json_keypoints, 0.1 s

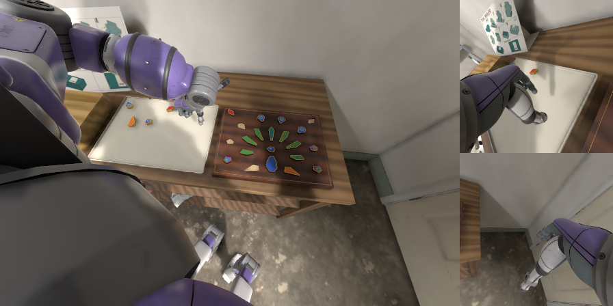R 402 -360 341, 1 0 -100, 99 -17 1, 96, tips 15 -12 123, 21 106 124, 4 106 125, -13 107 122. L 364 382 72, 0 0 -100, -1 -100 0, 31, tips 15 -15 124, 15 -79 126, 6 -43 74, -10 -40 66. Base. Head 37 62. Camera 137 39 517, 38 29 -88, 61 -79 0
{"right": {"points": [401.0, -359.8, 461.5, 344.5, -349.6, 341.2, 458.7, -369.5, 341.8], "thumb": [14.9, -12.0, 123.1], "index": [21.1, 105.6, 124.2], "middle": [3.9, 106.3, 125.3], "ring": [-12.5, 106.7, 121.6]}, "left": {"points": [364.6, 382.3, 192.4, 363.9, 356.4, 72.5, 364.6, 407.7, 72.4], "thumb": [15.2, -14.8, 124.4], "index": [15.2, -78.8, 125.6], "middle": [6.1, -43.4, 73.9], "ring": [-10.2, -39.9, 65.8]}, "base": [0.0, 0.0, 0.000], "head": [0.652, 1.078]}

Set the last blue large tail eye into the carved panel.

{"right": {"points": [400.8, -359.5, 461.6, 344.3, -349.5, 341.3, 458.5, -369.4, 341.9]}, "left": {"points": [348.3, 439.4, 193.1, 350.6, 414.0, 73.0, 344.8, 464.9, 73.1], "thumb": [15.3, -15.3, 124.2], "index": [15.2, -79.1, 125.6], "middle": [6.3, -43.3, 73.8]}, "head": [0.650, 1.077]}
